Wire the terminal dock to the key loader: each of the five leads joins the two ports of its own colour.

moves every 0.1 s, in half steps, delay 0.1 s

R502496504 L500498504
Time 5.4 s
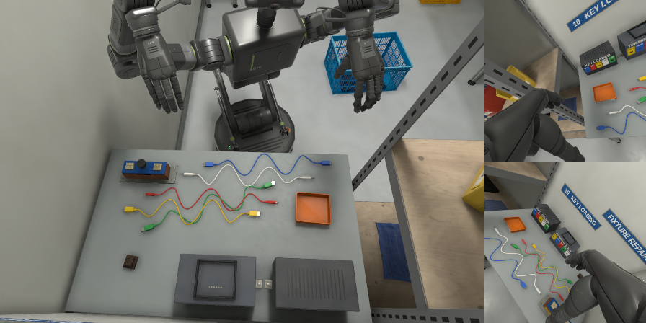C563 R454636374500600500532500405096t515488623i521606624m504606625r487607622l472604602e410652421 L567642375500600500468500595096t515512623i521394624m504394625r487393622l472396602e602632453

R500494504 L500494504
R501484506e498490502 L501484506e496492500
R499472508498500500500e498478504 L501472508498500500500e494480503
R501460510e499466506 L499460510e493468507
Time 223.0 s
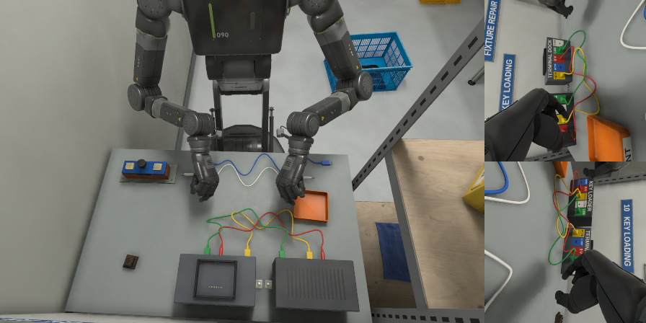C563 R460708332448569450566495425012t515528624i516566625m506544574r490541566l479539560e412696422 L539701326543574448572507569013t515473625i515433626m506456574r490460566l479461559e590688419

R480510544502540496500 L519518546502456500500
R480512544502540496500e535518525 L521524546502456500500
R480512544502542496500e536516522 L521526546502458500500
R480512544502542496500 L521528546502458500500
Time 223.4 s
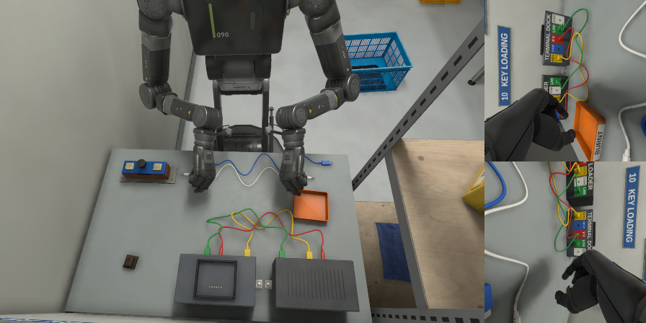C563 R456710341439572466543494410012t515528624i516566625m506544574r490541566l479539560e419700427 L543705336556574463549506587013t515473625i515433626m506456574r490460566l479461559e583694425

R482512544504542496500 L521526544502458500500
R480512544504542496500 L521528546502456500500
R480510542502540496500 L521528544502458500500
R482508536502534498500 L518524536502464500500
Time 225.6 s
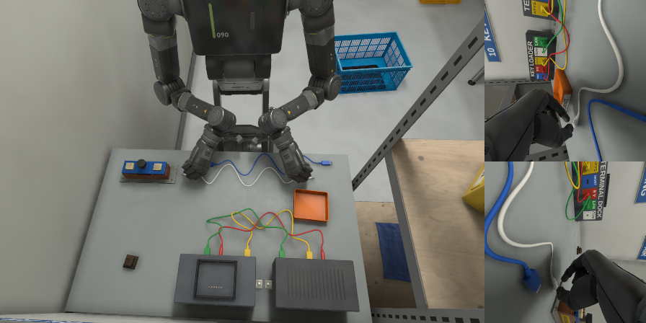C563 R450719355428569493505495400003t515535623i516562625m506544574r490540565l479539559e428703435 L550719350572569490510504599000t515462622i516444623m506457573r490460565l479460559e573700433

L500516500
R498506500 Lt500510502i498492502r500500501l500500501
R498504500t501493501 Lt501508501i499494501
Rt502493501i500503500 Lt501508501
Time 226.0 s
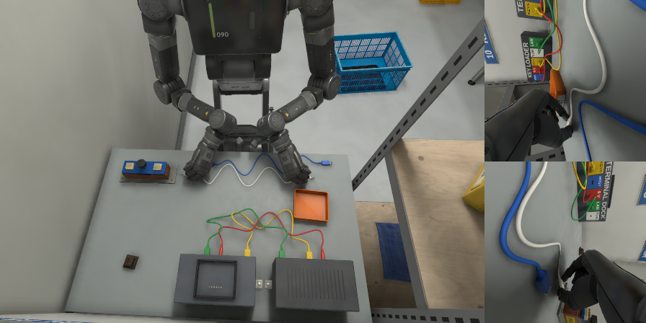C563 R450722355428569493505495400004t513534624i515562625m506544574r490540566l479539560e428703435 L550722350573568490510504599003t514466624i516440625m506456575r490460566l479461559e573700433

Rt503493501 Lt502507501i499494501
Rt502502501i500496500 Lt502497501i500501501
Rt502503501i500497501 L500506500i500502501
Ri500496501 Li501503501
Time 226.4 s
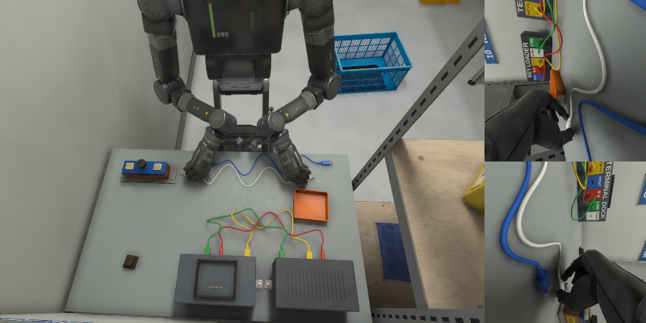C563 R450722355428569493505495400006t513532624i515562626m506544574r490540566l479539560e428703435 L550722350573568490510504599006t513469624i515439625m506456575r490460566l478461559e572700433

R498506498t502505500i501493500 Lt502493500i501506500
Rt502506500i501491499 Lt502493499i501508499
Rt502507500i501490499 Lt502492499i501509499
Rt502506499i502490498 Lt501494500i501509499
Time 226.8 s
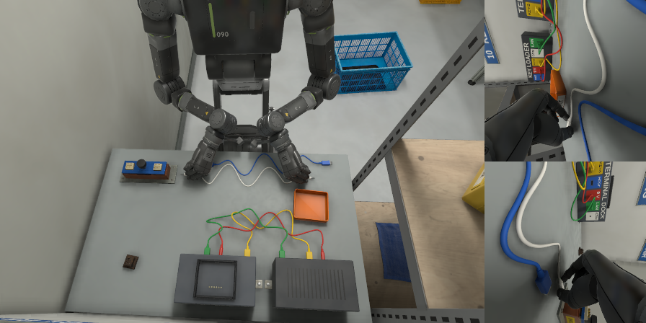C563 R450721355428568492505495400001t513535625i515560627m506544574r490540566l479539560e428703435 L550721350573568490510505599000t514464625i515441627m506456575r490460566l478461559e572700433

Rt502505499 Lt501497499i501507498
Rt502506498i502490497m500500499r500500499l500500499 Lt502494498i502510497m500500497r500500498l500500498
Rt502507498i502488496m500500497r500500497l500500497 Lr500500497l501500497
Li501508497m500500497
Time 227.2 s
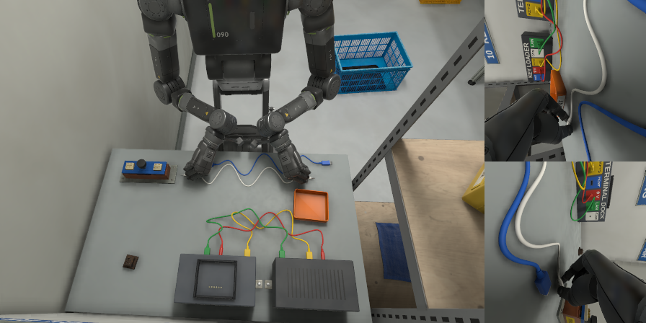C563 R450721355428568492505494400000t513538625i516558627m506544574r490540565l478539559e428703435 L550722350573568490510505599000t513463625i516444627m506456573r490460565l478461559e572700433

Rm500500497r500500497 Li501506497m500500497r500500497l501499497
R496500502m500500497r500500497l501501498 L502500502
R496490502 L502490502i501506497m500500497r500500497l500500498
R496478502i502488497m500500497r500501498l501501498e497496490 L502478502i501506497m500500497r500499498l500499498
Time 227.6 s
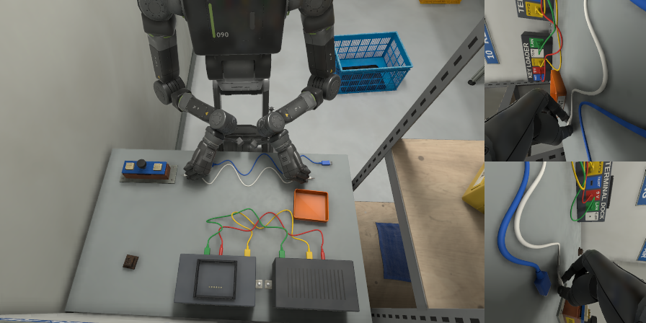C563 R450721355428569493505495400000t514538625i516557627m506544570r490540562l479540556e428703435 L550721350573568490510504599000t514464625i516445626m506456570r490460562l479460555e572700433

R500468500t501506498i502491497r500501498l500500498 L502468502t502493498i501504498
R500466500l500500499 L500466500t502493498i501503498
R500468500i501492498 L500466498i500502499l500500501
R498474500r500500501 L500474498i500502499m500500501l500501501
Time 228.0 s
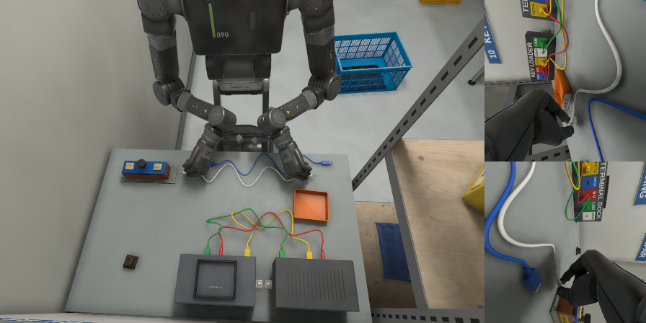C563 R450716355428569493505495400000t514536625i517556626m506544567r490541559l479540554e428703433 L550716350572568490510504599000t515466625i517446626m506456567r490459560l479459554e572700432

R500484500m500500501l500500501 L500484500i500502499
R500494500
hold
hold
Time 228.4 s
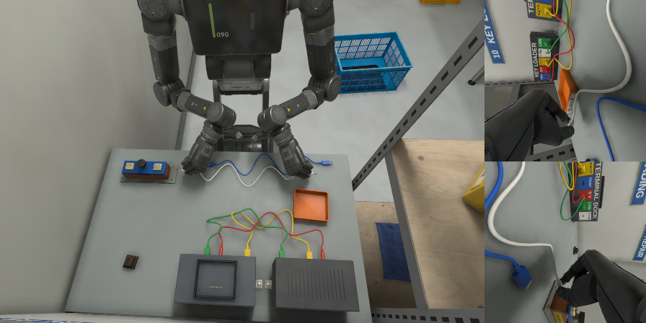C563 R450713355428569493505495400000t514536625i516555627m506544568r490541561l478540555e428703433 L550714350572568490510504599000t515466625i516446626m506456568r490459560l478460555e572700431

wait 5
R503490490500490502500 L495488488500512500500
R506478477500478502500 L492476477500524500500
R508466463500466500500 L488464463500536498500
R510462457500462498500 L488462459500540498500
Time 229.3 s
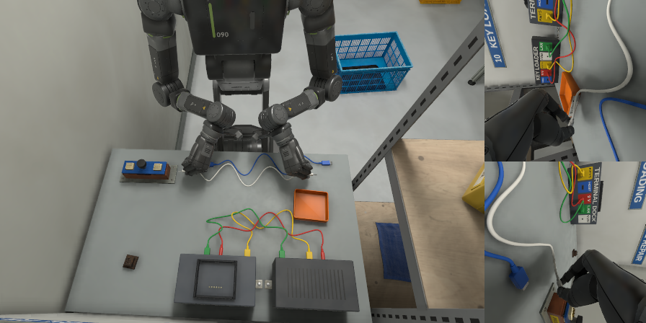C563 R451711352428568487514496401000t514536625i516555627m506544568r490541561l478540555e425702431 L549711347571568484519503598000t515466625i516446626m506456568r490459560l478460555e576698429

R509462455500458500500 L486462457500542500500
R509466455500458500500 L485466455500542500500
R509474453500458500500 L485472453500542500500
R511480451500458498500 L485478451500544498500
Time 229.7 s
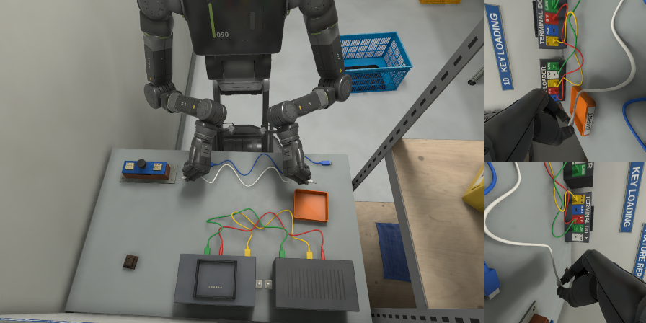C563 R453704343434568468540496408000t514536625i516555627m506544568r490541561l478540555e418699425 L546704338565568465545503589000t515466625i516446626m506456568r490459560l478460555e583694425

R511486449500458500500 L485486451500544500500
R511490449500458500500t501508498m500500499r500500499e449472469 L485490449500544500500t500491497i500502498
R511490447498458498500t501509498l500500499e446468467 L487492449500542500500t500490497i500503498m500500499
R510492445498458498500 L487490447500544500500i501504498l500500499
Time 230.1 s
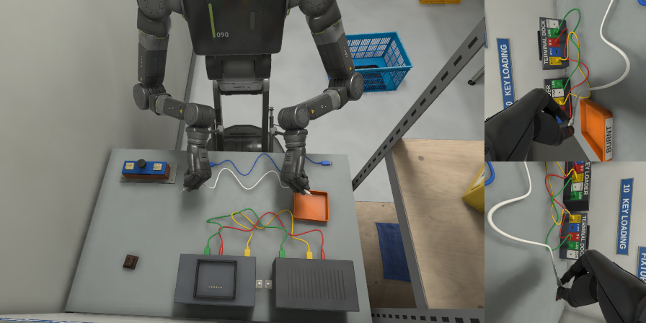C563 R455702332445568452563496423000t514536625i516555627m506544568r490541560l478540555e409694420 L543702328553567448569502573000t515464625i516444627m506456568r490459560l478460555e591688420

R508492445500458498500m500500499r499501499 L487492447502544500500r499499499
R509492449500460500500 L487492451502542500500m500500499
R505494467500474498500 L491494469500528500500
R503498486500488498500
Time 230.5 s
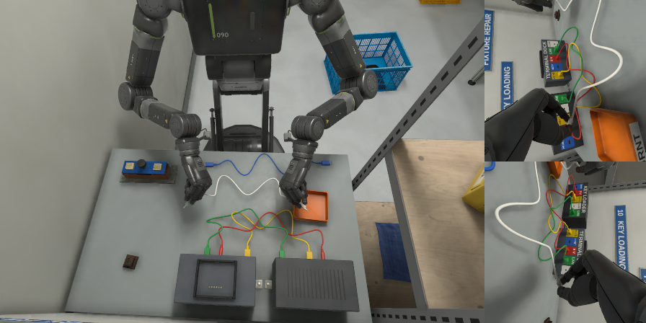C563 R458701321460568439581496442000t514536625i516555627m506544567r490542559l478540554e401688414 L539701318537567436586501551000t514463624i516443626m506456567r490458559l478460554e597680414

R500498500t501508498 Lt501494498
Rt501507498i501494498l501500500 Lt501495498i501506498
Rm500500501r500500501 Lm500500501r500500501l501500501
Lt501495499
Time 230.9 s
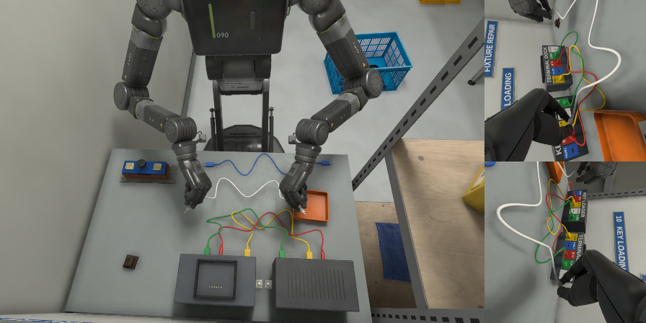C563 R458701321462568438583495444000t513536625i516555626m506544567r490542559l478541554e401687414 L539700317535567435587502549000t514463624i516443626m506456567r490458559l478460554e597680414

Rl500500501
R500498504
hold
hold
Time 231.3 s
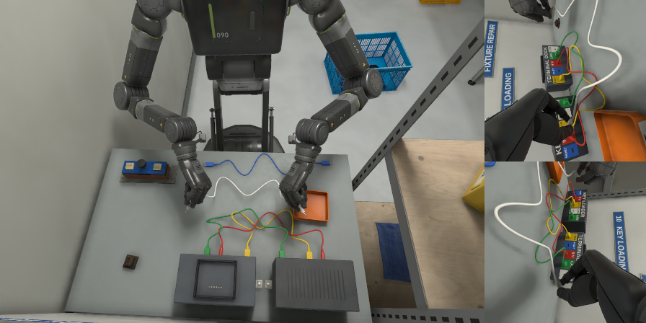C563 R458701321462568438583495444000t513535625i516553626m506544568r490542560l478541555e401687414 L539700317535567435587502549000t514463624i516443626m506456568r490458560l479460555e597680414

R498498502
hold
L498498502
Le492510505
Le471530515
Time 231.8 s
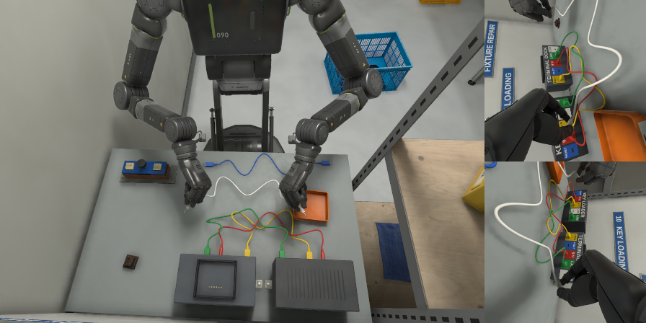C563 R458701321462568438583495444000t513535625i516553626m506544568r490542560l478541555e401687414 L539700317535567435587502549000t514463624i516443626m506456568r490458560l479460555e597680414

Le452548525
Le439556528
Rt503509498 Le430556527
Le424552526
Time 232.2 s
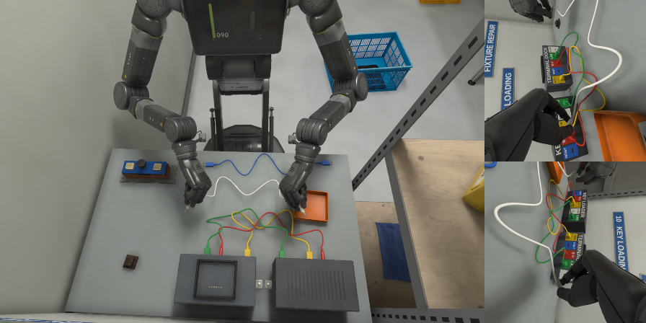C563 R458701321462568438583495444000t514535625i516553626m506544568r490542560l478541555e401688414 L539700317535567435587502549000t514463624i516443626m506456568r490458560l479460555e587690419

Le416548525
Le412542523
Le423532518
hold
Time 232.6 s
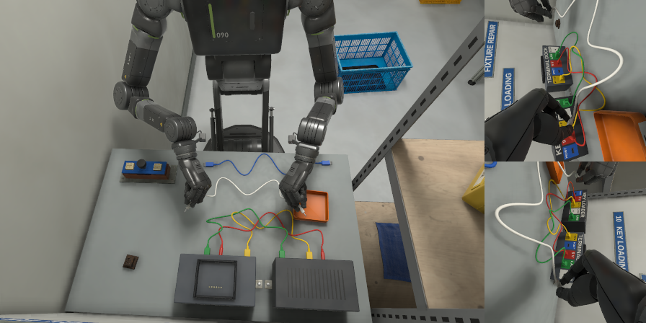C563 R458701321462568438583495444000t515534626i516553626m506544568r490542560l478541555e401687414 L539700317535567435587502549000t514463624i516443626m506456568r490458560l479460555e571698423

hold
L502498502
hold
Rt500510497
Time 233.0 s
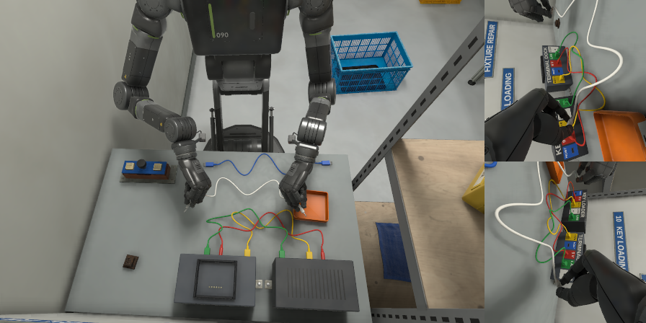C563 R458701321462568438583495444000t515534626i516553626m506544568r490542560l478541555e401687414 L539700317535567435587502549000t514463624i516443626m506456568r490458560l479460555e570698424

hold
Re521518512
Re541532524
R502498502e555540530
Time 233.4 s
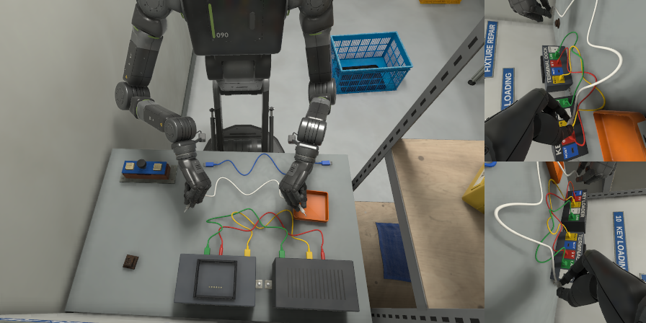C563 R458701321462568438583495444000t514535625i516553626m506544568r490542560l478541555e404690416 L539700317535567435587502549000t514463624i516443626m506456568r490458560l479460555e570698424

Re555536530
hold
hold
hold
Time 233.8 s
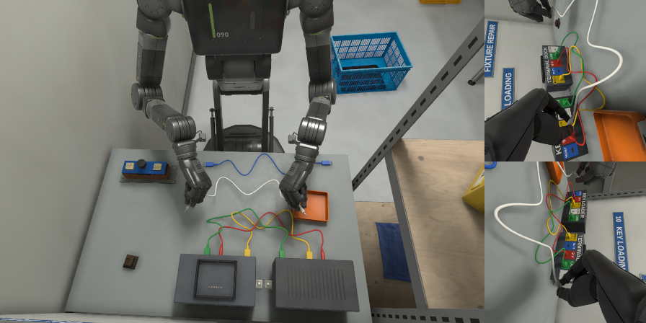C563 R458700321462568438583495444000t514535625i516553626m506544568r490542560l478541555e411695420 L539700317535567435587502549000t514463624i516443626m506456568r490458560l479460555e570698424

hold
R503498488500490500500 L497496486500510500500
R505496473498478502500 L493496473502522500500
R508494457498468502500e466470461 L490494457502534498500
R509494449500462500500e463462454 L489494449502538500500
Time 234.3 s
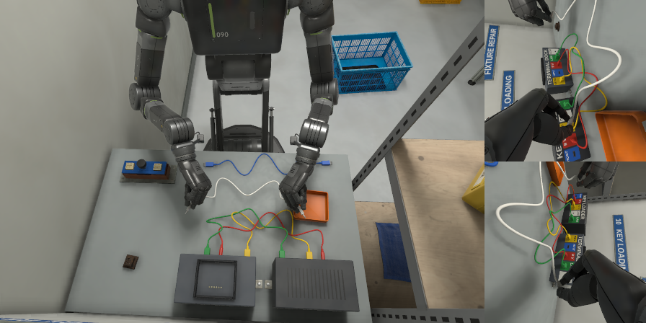C563 R459700318467568434587495452000t514535625i516553626m506544568r490542560l478541555e407692416 L538700314530568432591501541000t514463624i516443626m506456568r490458560l479460555e574695418

R508496443500460498500e462454448 L488496445500540500500
R506500441500460498500 L490502441500542500500
R503512435500460500500 L491512437500542500500e511454434
R499520432500460500500 L495518432500540500500e495454430
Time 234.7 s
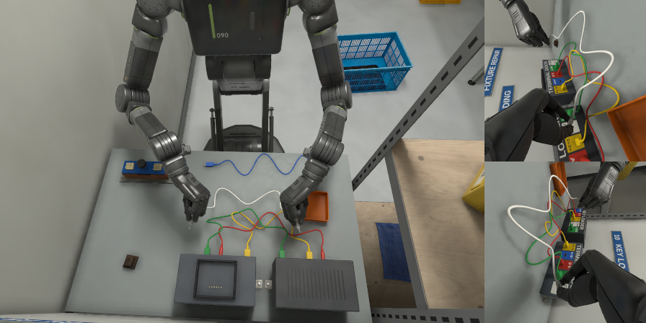C563 R461701306485568428597495476000t514535625i516553626m506544568r490542560l478541555e401682405 L535701303511568427599500515000t514463624i516443626m506456568r490458560l479460555e579687406

R495524436500466498500t501510497 L497524436500534500500
R494522446498474498500t501511497i501495499l501500499 L498522446500528500500
R499514470m500500499r500500499 L499514470500518500500
R501504490498494500500t501509498i500496499
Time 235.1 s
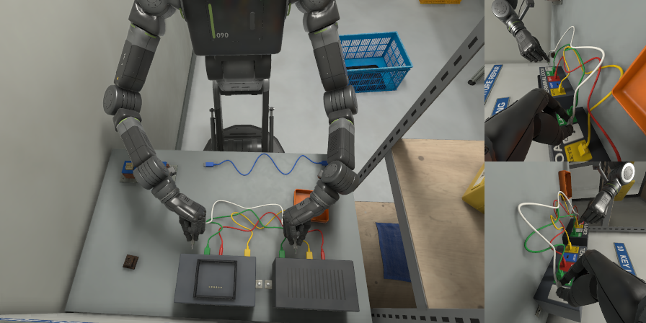C563 R461705294500568426600495495000t514535625i517554626m506544568r490542560l478541555e401675397 L534705290496568427600500494000t514463624i516443626m506456568r490458560l479460555e576680396

R502498504500498500500m501500500
Ri501494498m500500501r500500501l500500501
hold
R500498500
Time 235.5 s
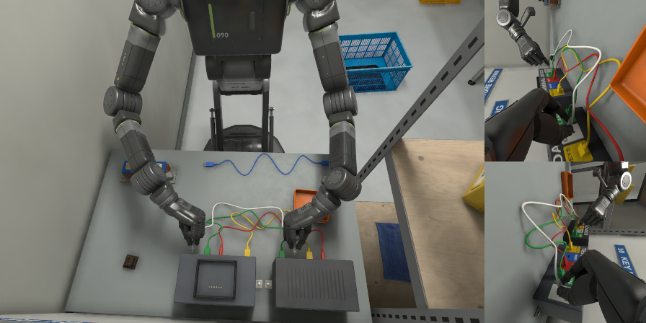C563 R461706294501567426600495497000t514537625i516556627m507544567r490542560l478540554e402675396 L534705290494568427600500492000t514463624i516443626m506456568r490458560l479460555e576680395

hold
R500502500 L502504500502498500500
R502506500502498500500 L502510498504496500500
R502512498504498500500 L504514496504496500500
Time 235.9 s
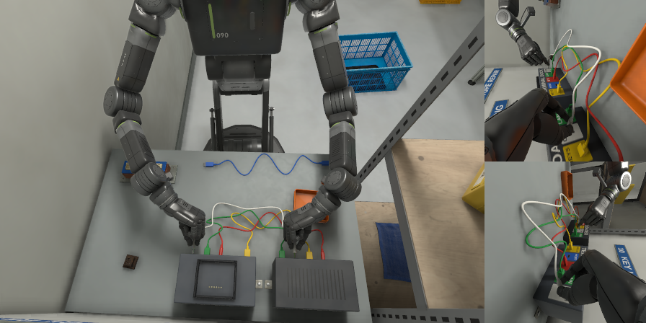C563 R461706293501568426600495497000t514537625i516556627m506544568r490542561l478540555e402675396 L534706290495569427600500493000t514463624i516443626m506456568r490458560l479460555e575680395

R502512496 L504514496504496500500
R500510498502500500500 L504510498
R500502500 L502504500502498500500
hold
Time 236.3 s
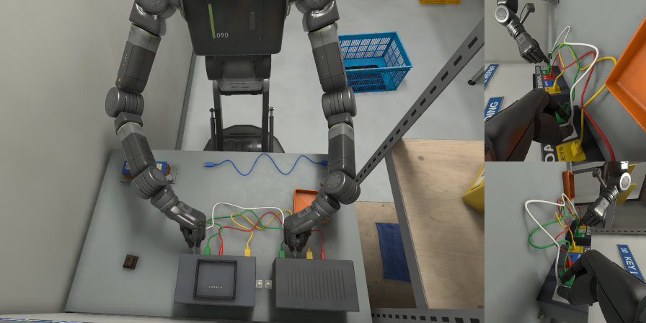C563 R461709292502569428600495498000t514537625i516556627m506544568r490542561l478540555e403675395 L535709289497570429600500495000t515463625i516443626m506456568r490458560l479460555e574679394

R500496502
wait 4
R500496502
hold
hold
hold
L500496502
R500498502 L500494502
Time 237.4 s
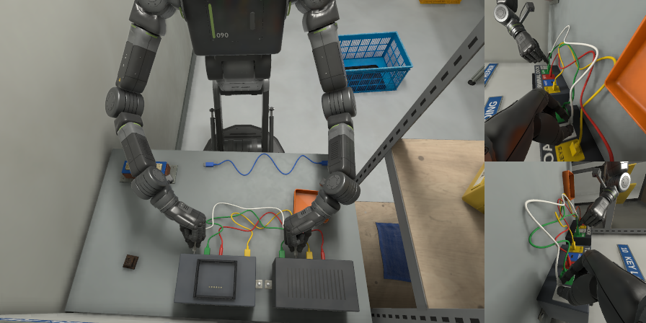C563 R461709292502569428600495498000t514537625i516556627m506544568r490542561l478540555e403675395 L535709289497571429600500496000t515463625i516443626m506456568r490458560l479460555e574679394

R500498500 L500494500
hold
R502498498 L500498498
hold
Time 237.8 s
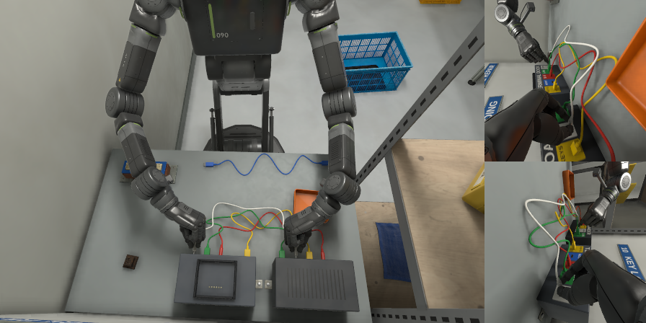C563 R461709292502569428600495498000t514537625i516556627m506544568r490542561l478540555e404675395 L535709288497571429600500496000t515463625i516443626m506456568r490458560l479460555e574679394

hold
R500496500 L500496500
hold
R500496498 L500496498
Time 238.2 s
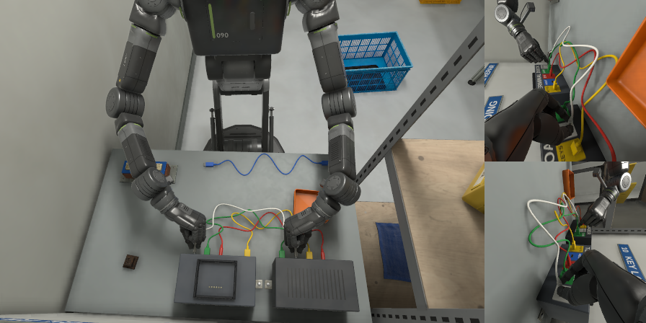C563 R461709292502569428600495498000t514537625i516556627m506544568r490542561l478540555e404675395 L535709288497570429600500496000t515463625i516443626m506456568r490458560l479460555e574679394

R500498500 L500498500
hold
hold
R500498500 L500498500
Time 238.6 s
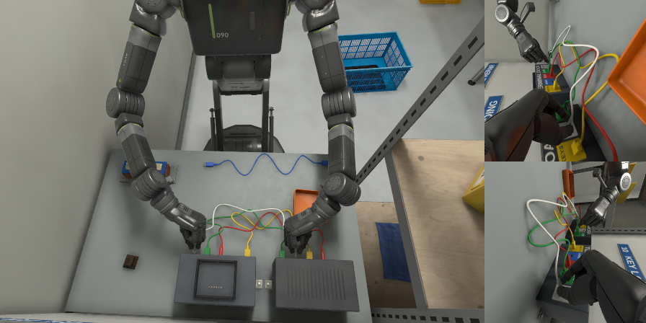C563 R461709291502569428600495498000t515537625i516556627m506544568r490542561l478540555e404675394 L535709288497570429600500496000t515463625i516443626m506456568r490458560l479460555e574678393

R500498498 L500498498
R500498496 L500498496
R500498496 L500498496
R500498496 L500498496
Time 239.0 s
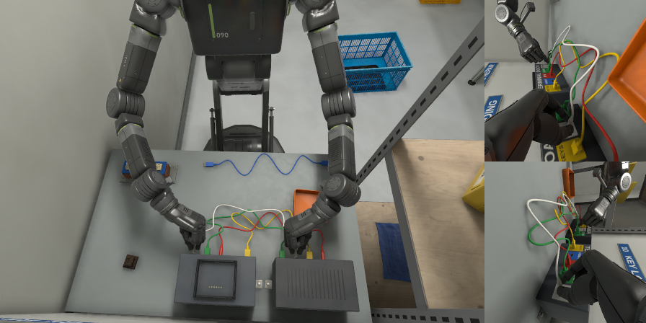C563 R461709291502569428600495498000t515537625i516556627m506544568r490542561l478540555e405675394 L535709287497571429600500496000t515463625i516443626m506456568r490458560l479460555e574678393

R500498496 L500498496
R500498496 L500500496
R500498496 L500500496
R500498496 L500498496t500493498
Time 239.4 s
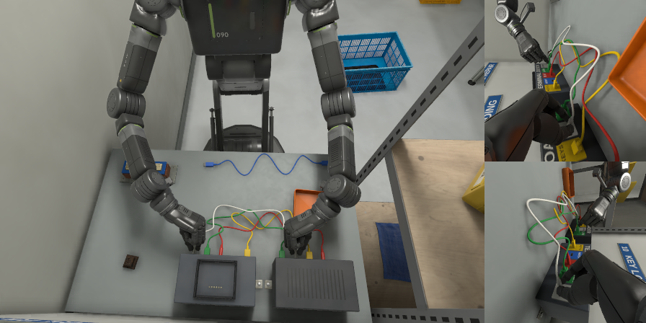C563 R461709290502569428600495498000t516537625i516556627m506544568r490542561l478540555e405674393 L535709287497571429600500495000t515463625i516443626m506456568r490458560l479460555e573678392

Rt499507498i501492498
Rt498508497 Li500506498m500500499r500500499l500500499
Ri501491497m500500499r500500499l501500499
hold
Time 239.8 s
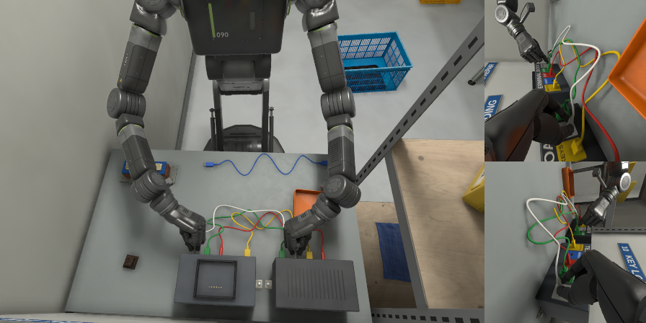C563 R461709290502569428600495498000t515537625i516556627m506544568r490542560l478540555e405674393 L534709286497571429600500495000t516463625i516443626m506456567r490458560l478460554e573677392

hold
Rm500500499r500500499l500500499
hold
R498498502 L500496500
L500496502
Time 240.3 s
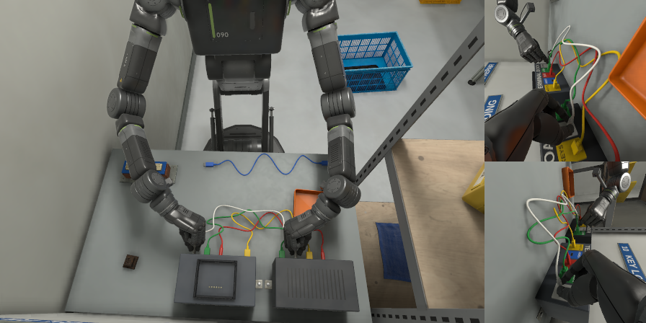C563 R461709290502569428600495498000t515537625i516556626m506544566r490542559l478540554e405674393 L534709286497571429600500495000t516463625i516444626m506456567r490458559l478460554e573677392

L502496502
L502496500t498493497i501506498
R498496500
R498498498 L500496498
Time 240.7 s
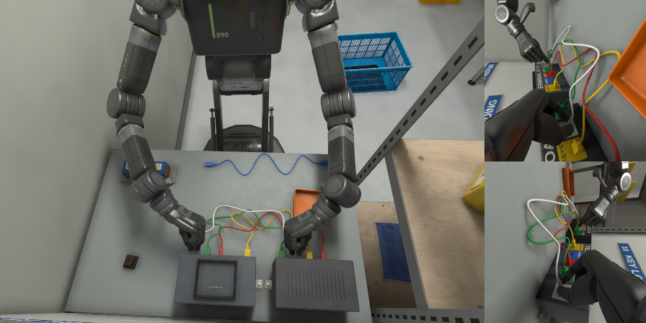C563 R461709290502569428600495498000t515537625i516556626m506544566r490542559l478540553e405675394 L535709286497571429600500496000t515463624i516443626m506456567r490458559l478460554e573678392

R498498496 L500498496
R500498496
L500498496
R500498496
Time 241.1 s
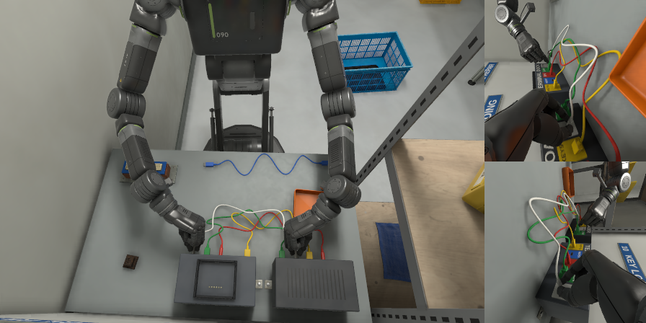C563 R461709290502569428600495498000t515537625i516555626m506544566r490542559l478540553e405674393 L535709286497571429600500495000t515463624i516443626m506456567r490458559l478460554e573677392

R500498496 L500496496
R500498496
hold
hold
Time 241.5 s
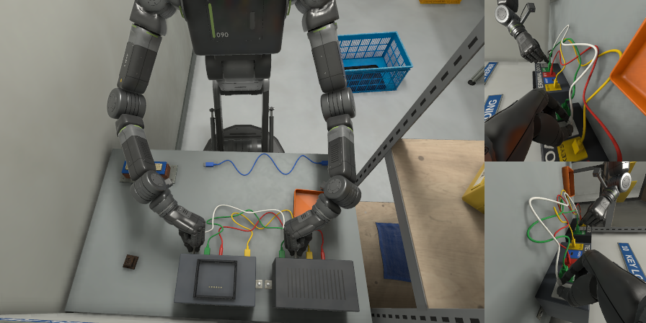C563 R461709289502569428600495498000t515537625i516555626m506544566r490542559l478540553e406674393 L534708286497571429600500495000t515463624i516443626m506456567r490458559l478460554e573677391

hold
Rt499504499i500496499 Lt500497499i501503499
R500498500t501500500i500499500 L500498500t500501500i500501500
Rt500499500i500501500 L500498502i500499500
Rt500498500i500501500 Lt500501500i500498500
R500498502t499498500i500502500 Lt500502500i500497500
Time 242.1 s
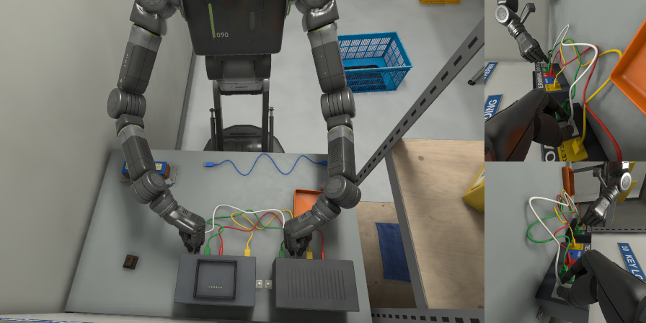C563 R461709289502569428600495498000t515536625i516557627m506544566r490542559l478540553e406674393 L534709286497571429600500495000t515465624i516442626m506456567r490458559l478460554e573677392

Rt500497500i500503500
R501500506500500498500t500496500i500505499m500500502r500500502l500500502 L500500504i499498500
R499502506500502498500t500499500i499504499m500500505l500499504 L500502504498500500500m500500502r500500502l500500502
R499504506500504496500i499502499m500500505 L501504506m500499503l500501504
